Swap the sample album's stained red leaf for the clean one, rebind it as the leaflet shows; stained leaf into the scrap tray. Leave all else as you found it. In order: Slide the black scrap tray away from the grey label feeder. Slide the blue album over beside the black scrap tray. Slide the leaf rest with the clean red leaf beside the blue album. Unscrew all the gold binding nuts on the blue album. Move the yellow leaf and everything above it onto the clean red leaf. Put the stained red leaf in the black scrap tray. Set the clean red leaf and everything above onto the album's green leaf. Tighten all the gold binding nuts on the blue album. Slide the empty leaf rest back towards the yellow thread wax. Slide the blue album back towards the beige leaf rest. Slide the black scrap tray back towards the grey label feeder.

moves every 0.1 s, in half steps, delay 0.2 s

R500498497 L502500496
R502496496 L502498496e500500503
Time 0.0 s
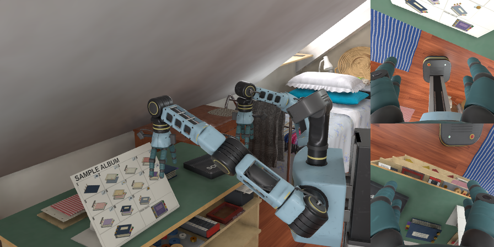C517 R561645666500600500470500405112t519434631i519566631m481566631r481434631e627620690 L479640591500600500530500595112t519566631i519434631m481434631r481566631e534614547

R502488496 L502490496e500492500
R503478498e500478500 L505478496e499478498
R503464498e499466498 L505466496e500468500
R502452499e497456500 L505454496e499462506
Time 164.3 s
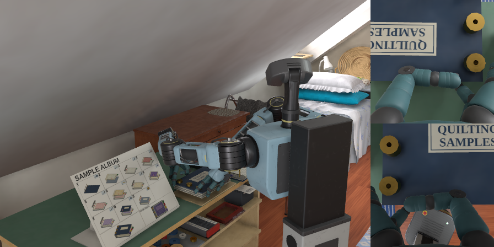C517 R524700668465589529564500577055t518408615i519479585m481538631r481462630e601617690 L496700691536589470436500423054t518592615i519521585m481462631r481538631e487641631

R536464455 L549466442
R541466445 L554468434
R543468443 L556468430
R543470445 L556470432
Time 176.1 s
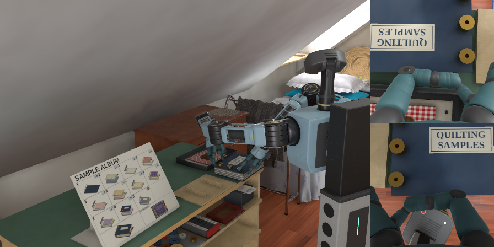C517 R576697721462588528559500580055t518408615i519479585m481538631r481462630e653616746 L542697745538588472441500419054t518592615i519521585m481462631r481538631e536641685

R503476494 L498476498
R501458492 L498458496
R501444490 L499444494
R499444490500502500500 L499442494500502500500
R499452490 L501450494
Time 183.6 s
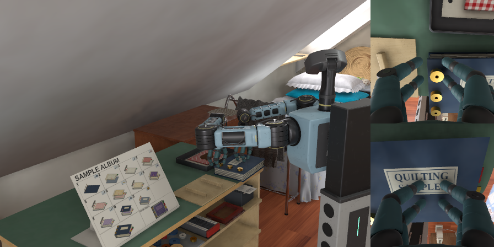C517 R570696747499600500561501579025t519480632i519521631m481519631r481481631e646629742 L536695729500600501560500580030t518523631i519477631m481477631r481527632e520635653

Rt500495502i500501501 L625500402
Rt500496502i500501501 L622502410e500502496
Ri500500501r500495501 L599502448e504502526
Rt500497501m500505502r500496501 L565502496
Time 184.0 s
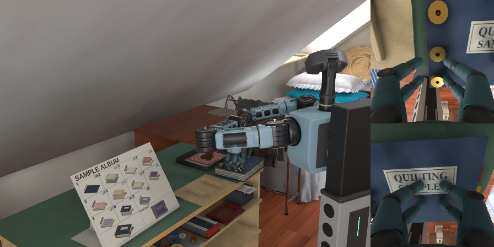C517 R570696747499600500560501580025t518479632i519520632m481519631r481480632e646629742 L559694712499600501560500580031t519525631i519477631m481477631r481528632e520636646

Rt501498501 L498500546
Ri500499500r500497501 L439500575
Rt501499500 L400500590
L381500596
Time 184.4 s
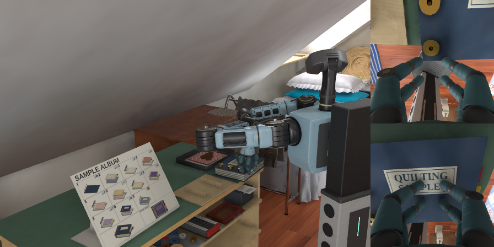C517 R570696747499600500560501580025t518479632i519520632m481519632r481480632e646629741 L571695708499600500560500580030t518523631i519477631m481477631r481523631e520636651

Rt501500500i500498499m500504501r500498501 L377500596i500502500
L373498599
Ri500497499m500503501 L375500598
Rt500500501i500497499r500498501 L382498592
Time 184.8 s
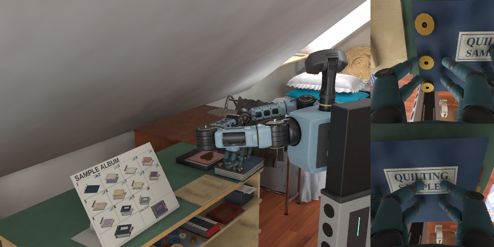C517 R570696747499600501561500580025t519480632i519520632m481519632r481480632e645629741 L556695720501600499560500580035t518523631i519472632m481474631r481523631e521636654

Rt499500500i500499500r500498501 L418498565
Rm500502501r500499501 L455498536
Rm500501501 Lm500503500
Lm500501500
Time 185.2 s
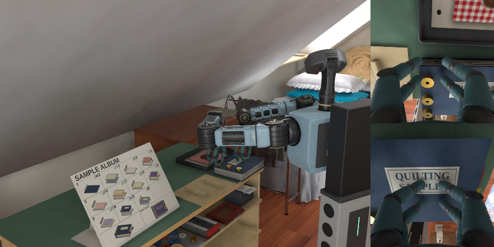C517 R570696747499600500561500579021t519481632i519518631m481520631r481481631e645629741 L535695736501600499560500580031t518523631i519476631m481473631r481523631e523636662

hold
Rm500500501
Rr500500501
Rt500501500
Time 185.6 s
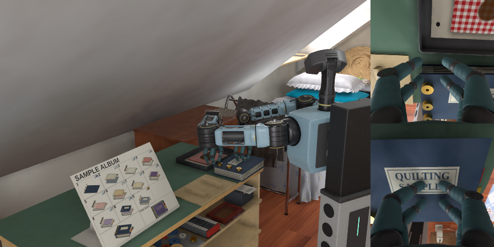C517 R570696747500600500561500579021t519481631i519518631m481520631r481481631e645629741 L532695739500600500560500580030t518523631i519477631m481477631r481523631e523636663

Rm500499501 L502500502
L502502504
Rm500498501
Rr500501500
L500500500
Rm500497501 Le500494502
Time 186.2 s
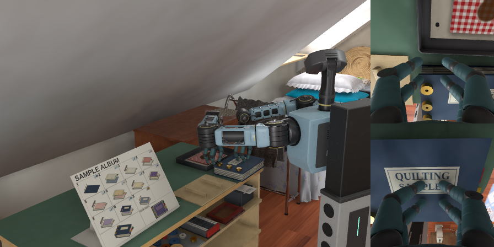C517 R570696747500600500561500579021t519481631i519518631m481520631r481481631e645629741 L532695739500600500560500580030t518523631i519477631m481477631r481523631e523636663

Ri500501500
Rm500497500r500502500 L495498492
Rt500502500m500497500 L482498478500502500500
Ri500499500m500496500 L498500456
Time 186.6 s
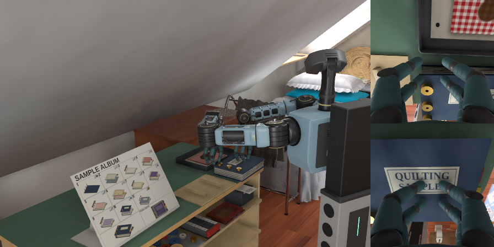C517 R570696747500600500561500580021t519481631i519518631m481519632r481481631e645629741 L532695739500600500560500580030t518523631i519477631m481477631r481523631e523636663

L542500433
Ri500499500r500503500 L585500417
Rt499502500m500495500 L612500409
L623500404
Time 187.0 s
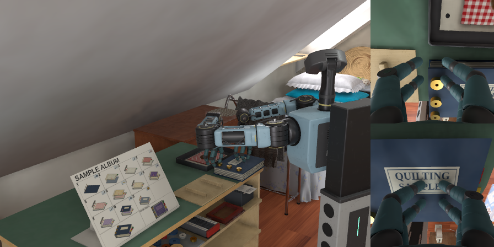C517 R570696747500600500560500580020t519481631i519518631m481520631r481481631e645629741 L533695732499600501561500579030t518523631i519477631m481477631r481526632e521635657

L625502402
Rm500495500 L627502400
L625502402e498500480
Rt500503499m500494499 L611502425e500500504
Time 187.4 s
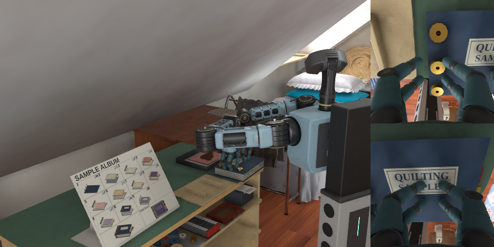C517 R570696747500600500560500580020t518481631i519518631m481519631r481482631e645629741 L551695718499600501561500579031t518524631i519477631m481477631r481525632e520636648

L585500473
L532500523t500495499
Ri500501500r500503500 L468500564
Rt501499500 L418500585
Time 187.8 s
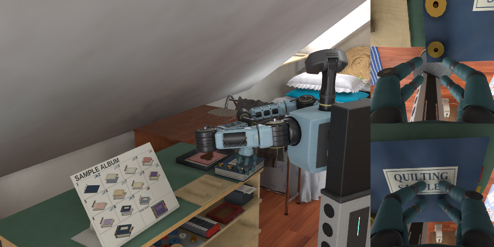C517 R570696747500600500560500580018t518483631i519517631m481519631r481481631e645629741 L570695706499600501561500579031t518524631i519477631m481477631r481523631e520636648

L390500593
L379500596
L375500600
Rm500494499r500503500 L377500600
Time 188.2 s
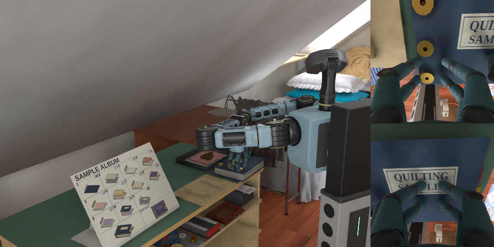C517 R570696747500600500560500580018t519483630i519518631m481519631r481482631e645629741 L560695717500600499561501579031t519523631i519476631m481473632r481523631e520636653

Rt500499500 L377498598e513494555
Rt499499501 L391498573
Rt499498501m500495500 L418498525
Ri500500501m500496500r500502501 L468498475
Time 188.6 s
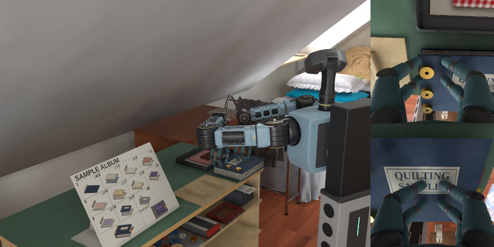C517 R570696747500600500561500579020t519483630i519519631m481517631r481483631e645629741 L537695735501600498561500579031t519523631i519475631m481473632r481523631e522636660

L532498436
Ri500500501m500497500r500502501 L583500417
Rt500498501r500501501 L612500407
Rm500498500 L623502404
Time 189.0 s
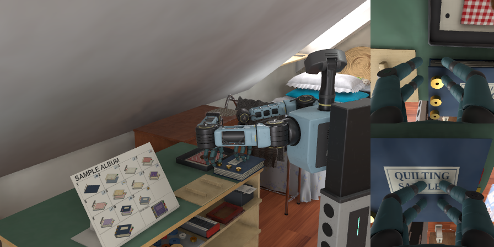C517 R570696747500600500561500579020t518483631i519519631m481517631r481483631e645629741 L532695733500600500561500579030t519523631i519477631m481476631r481525632e521635657

L625502402
Rm500499500r500500501 L625502402
Rr500499501 L625500404
Rt501499501m500500501 L613502425e499500506
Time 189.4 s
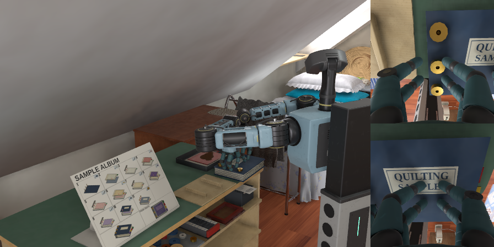C517 R570696747500600500560500580020t518482631i519517631m481516631r481484631e645629741 L551695718499600501561500579030t519523631i519477631m481477631r481525632e520635648

Rm500501500 L585500473
Rr500498501 L532502523
L468502564
Rm500501501r500497501 L416502585
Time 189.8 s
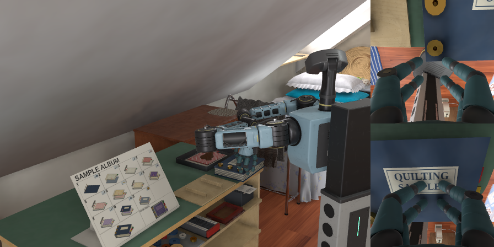C517 R570696747499600500560500580020t518482631i519517631m481516631r481484631e645629741 L569695706499600501561500579031t519524631i519477631m481477631r481523631e520636648

Ri500501501m500502501 L390500593
Rr500496501 L379500596
Rm500503501 L375498600
L375498602
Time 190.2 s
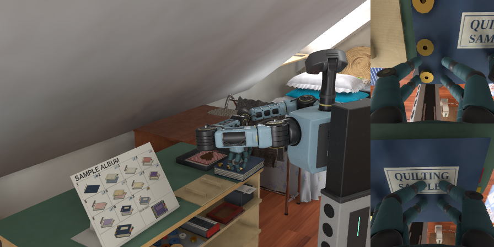C517 R570696747499600500560500580019t519483631i519518631m481516631r481484631e645629741 L558695719500600499561500579031t519523631i519475631m481472632r481523631e520636653

Rr500495501 L377500598
Rt500497501m500504501 L391498573
L418500525
Ri500501500m500505501 L468498475
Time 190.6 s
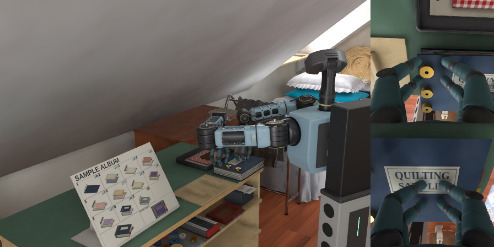C517 R570696747499600501561500579019t519483631i519518631m481516631r481483631e645629741 L537695735501600499561500579031t519523631i519475631m481474631r481523631e522636660

Rr500495502 L532500436e485492442
Rt500497501m500506501 L583500417e485492437
Rt500496501i500500501 L614500407e489494441
Rt500496501m500506502r500494502 L623500402e492500447
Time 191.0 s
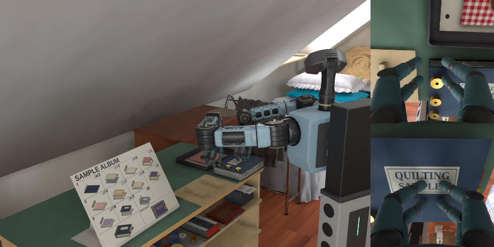C517 R570696747499600500561500580020t519483631i519519631m481517630r481483630e646629741 L533695732500600501561500579030t519523631i519477631m481476631r481527632e521636657

Rt500496501 L627502400t499498500e495498459
L625502402
L625502404
Ri500502501 L611502425
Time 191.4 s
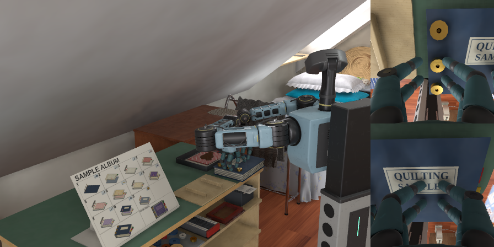C517 R570696747499600500560500580020t518481631i519517631m481517631r481482631e646629741 L553694716499600502561500579033t519526632i519477631m481477631r481524632e520635648

Rm500506502 L585502473
Rt500498501r500494502 L532502523
Ri500503501 L468502564
L416500585
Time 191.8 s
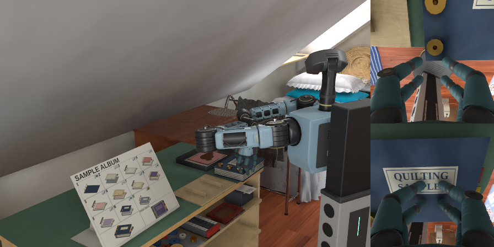C517 R570696747499600500560500580020t518481631i519517631m481517631r481482631e645629741 L569695706499600501561500579031t518524631i519477631m481477631r481523631e520636648

L390500593
Rr500494503 L379500598i500505499
Ri500503501m500507502 L377498600
L377498602e510494547
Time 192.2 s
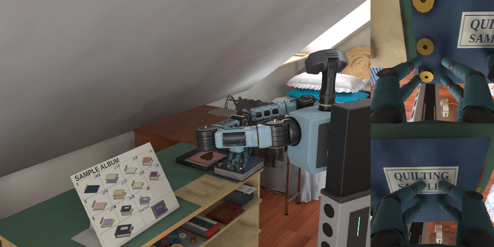C517 R570696747499600500560500580020t519482631i519518631m481518631r481482631e645629741 L558695719500600499561500579032t518523631i519475631m481472632r481523631e520636653

L377498598
Rm500506502 L397498581
Rr500493502 L436500549
Rt500498501 Li500501500m500505499
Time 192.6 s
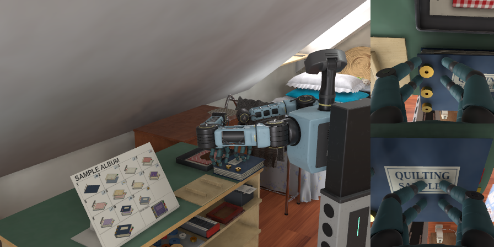C517 R570696747499600500561500579021t519482631i519519631m481518631r481483631e645629741 L537695735501600499561500579031t518523631i519476631m481474631r481523631e522636660

Ri500501501r500492502 Lm500502500
hold
hold
R504520498r500492503 L487500491500504500500
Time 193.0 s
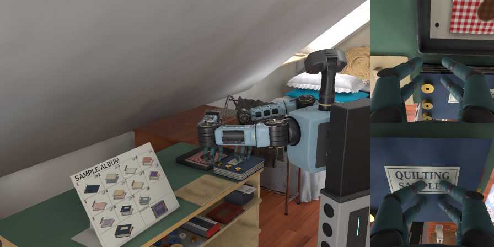C517 R570696747499600500561500579021t519482631i519519631m481518631r481483631e645629741 L532695739500600500561500579030t518523631i519477631m481477631r481523631e523636664

R504522498 L480500474500506500500
Ri500501501 L513500447
L561500425
Rr500491503 L600500410
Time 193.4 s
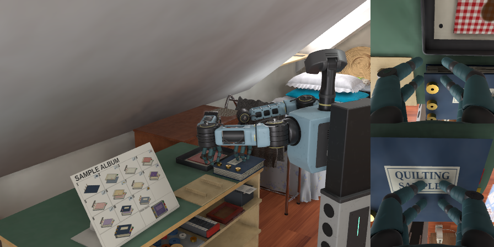C517 R570696747499600500561500579021t519482631i519519631m481518631r481483631e645629741 L530695737500600500563500578030t518523631i519477631m481477631r481523631e522636662

L619502402
Ri500501501 L621500402
Ri500501501 L623502400
L623500400
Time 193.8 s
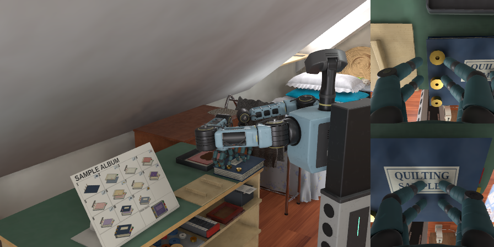C517 R570696747499600500560500580021t518481631i519518631m481518631r481483631e645629741 L542695725499600501563500578033t519526632i519477631m481477631r481524632e520636651

Rt500499501 L618502406t500496499e499498486
Rm500506502r500491502 L595500446
L565502494
Rt501500500 L502502546
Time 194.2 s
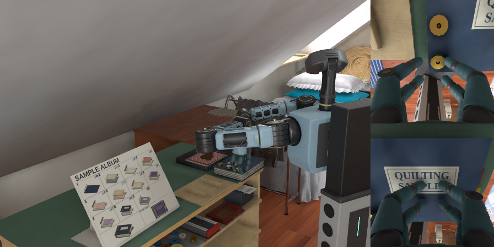C517 R570696747499600500560501580021t518481631i519518631m481518631r481482631e645629741 L565695707499600501563500578033t519527632i519477631m481477631r481524632e520636645

L443502577
Ri500501500 L402500594
L383500600
L381500600
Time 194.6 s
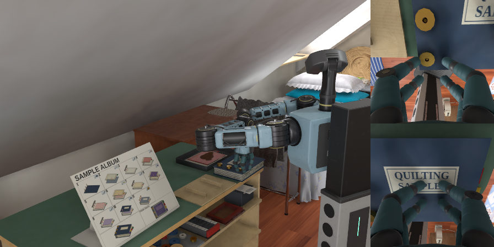C517 R570696747499600500560500580021t519481631i519518631m481518631r481482631e645629741 L564695713500600500563500578034t519523631i519473632m481477631r481523631e520636651

L379500602
L379500602
Rt499500500 L383498594
L405498554e508490529
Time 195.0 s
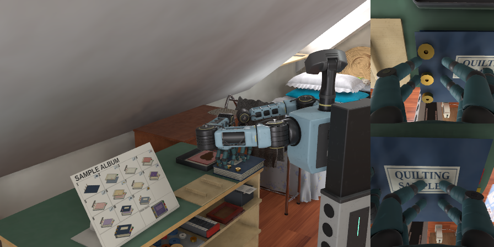C517 R570696747500600500561500580021t519482631i519519631m481518631r481482631e645629741 L544695729501600498563500578033t519523631i519474632m481473632r481523631e521636657

L437498505e497490492
Rt499500501 L500500454
L559500423
Rt500500501 L598500408
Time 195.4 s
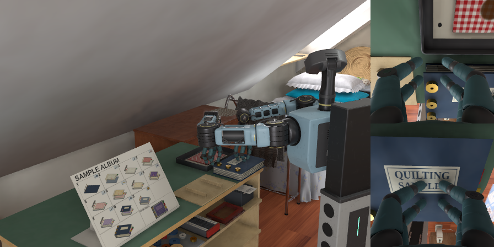C517 R570696747500600500561500579020t519482631i519518631m481518631r481481631e645629741 L530695737501600499563500578030t519523631i519477631m481476631r481523631e523636663

L617500402
L621500402
L623502398
R502522500 L623502398
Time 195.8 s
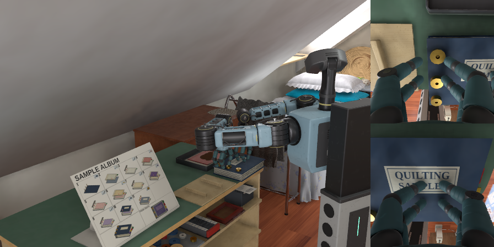C517 R570696747499600500560500580020t518482631i519518631m481518631r481481631e645629741 L545695723499600501563500578032t519525631i519477631m481477631r481527632e520635652

Rm500505503 L618502406
Ri500500501 L595500448
L563502495e504504545
Rr500493502 L500502546e504498545
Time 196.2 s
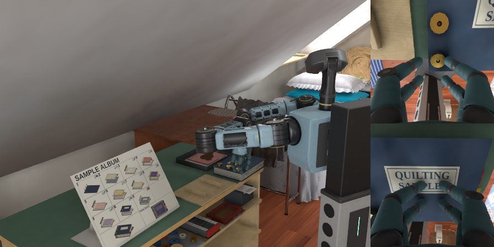C517 R570696747499600500560500580020t518482631i519518631m481518631r481481631e645629741 L565695707499600501563500578033t519526631i519477631m481477631r481524631e520636645

Rt500499500m500505502 L443502577
L404500592
Rr500494502 L385500600
L379500600
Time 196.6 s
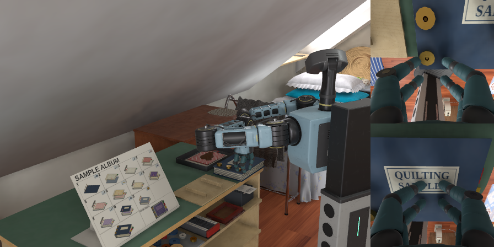C517 R570696747500600500560500580020t518482631i519518632m481518632r481481631e645629741 L564695713500600500563500578034t519523631i519473632m481477631r481523631e520636651

Rt501500500i500500499 L377500602m500505499
L379500602
Rr500495502 L383498594
L405498554
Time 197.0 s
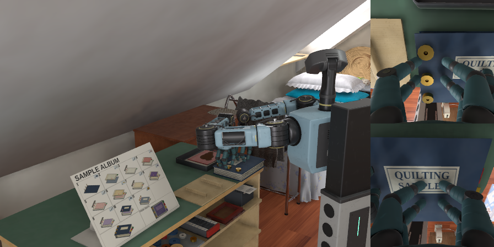C517 R570696747500600500560500580020t519482631i519518631m481518632r481481631e645629741 L544695729501600499563500578034t519523631i519473632m481473632r481523631e521636657

Rm500505501 L437498505
L500500454
Rt500499500 L559500423
L600500408e486492435
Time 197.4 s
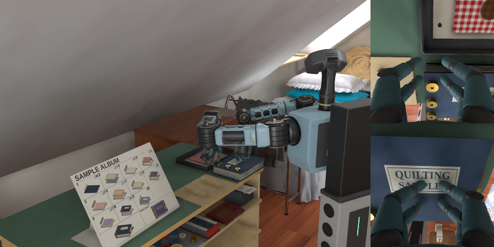C517 R570696747500600500561500579019t519482631i519518631m481518631r481481631e645629741 L530695737501600499563500578030t519523631i519477631m481476631r481523631e523636662

Ri500500501r500495503 L617502402
Rt499498501m500504502 L621500400
L621504398
Ri500501501r500496502 L621502398
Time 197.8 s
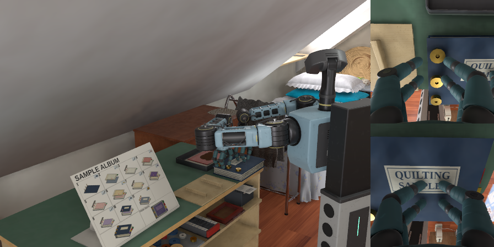C517 R570696747500600499560501580019t519482631i519517631m481519631r481481631e645629741 L545694723499600501563499578031t519525631i519477631m481477631r481527632e520635652

L618504406
L597502448r500496499
Rm500504502 L565504496
L502502546
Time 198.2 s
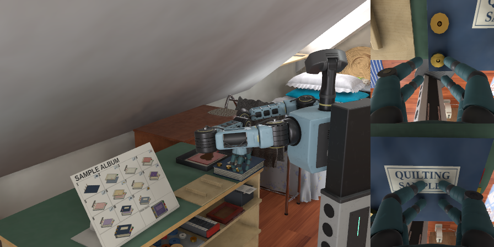C517 R570696747500600499560501580020t518482631i519517631m481519631r481481631e645629741 L565694707499600501563499578033t519526631i519477631m481477631r481524631e520636645

Rr500496502 L443502577e502494528
Rm500503502 L404500592
Ri500502501 L383500600
Rt500499501r500497502 L381500602
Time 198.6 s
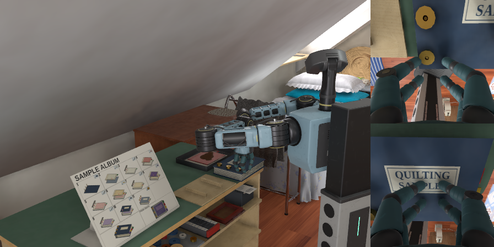C517 R570696747500600500560500580020t518482631i519517631m481519631r481481631e645629741 L564695713500600500563500578034t519523631i519473632m481477631r481523631e520637651

L379500604
Rm500503501 L379500602
L385500597
Ri500501500 L418500569
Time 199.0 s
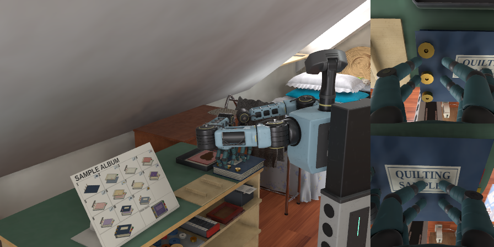C517 R570696747500600500561500580020t518482631i519518631m481519632r481482631e645629741 L544695730501600499563500578033t519523631i519474632m481473632r481523631e521636657

Rm500502501
hold
Rt500498500 L496498504
Rr500497501
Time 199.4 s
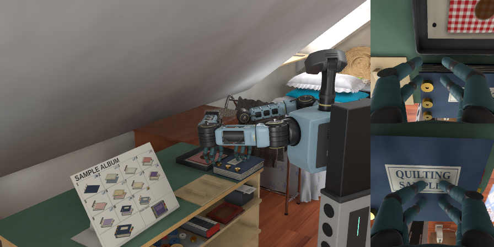C517 R570696747500600500561500579020t518482631i519518631m481519631r481482631e645629741 L532695740501600499563500578030t519523631i519477631m481476631r481523631e524636665

L500500502
Rm500501501 L493500493
L480500480500502500500
Rt501499500 L496500457
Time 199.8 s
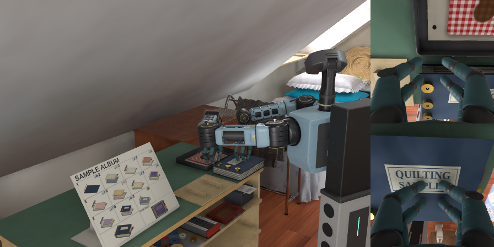C517 R570696747500600500561500579020t518482631i519518631m481519631r481481631e645629741 L531695740500600500563500577030t519523631i519477631m481477631r481523631e523636665

L538502433500502500500
L584502415
Rt500499501 L609502405e487492437
L619502400
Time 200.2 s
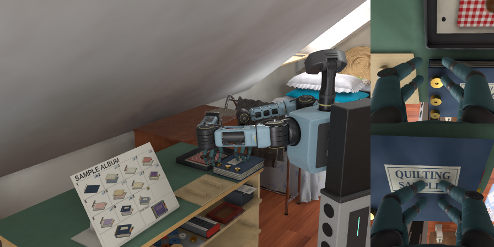C517 R570696747500600500561500579020t519482631i519518631m481518631r481481631e645629741 L533694733500600501564499577030t519523631i519477631m481477631r481527632e522636659

Rr500498502 L621502396
Rt500500501 L621504394
Rm500501501 L621502398
L607506421
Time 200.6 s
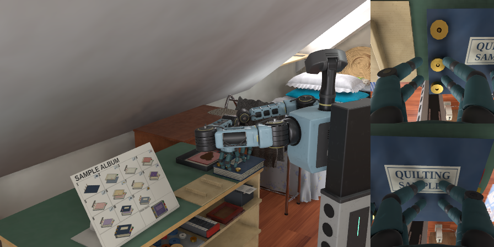C517 R570696747500600500560500580020t519482631i519518631m481518631r481481631e645629741 L552694717499600502564499577033t519526631i519477631m481477631r481524631e520635648

Rr500498501 L585502471
Rt499499500r500498501 L534504523
Rm500500501 L472500566
L420500587
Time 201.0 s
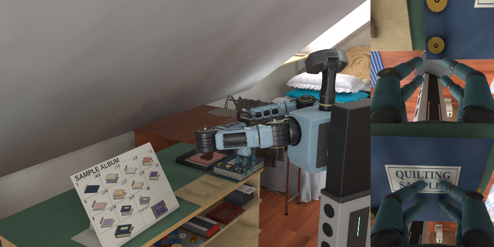C517 R570696747500600500560500580020t519482631i519518631m481519631r481482631e645629741 L568695706499600501564500577030t519523631i519477631m481477631r481523631e520636646

Rm500500501 L393500597e504490528
L383500602
L381500604
L380498606
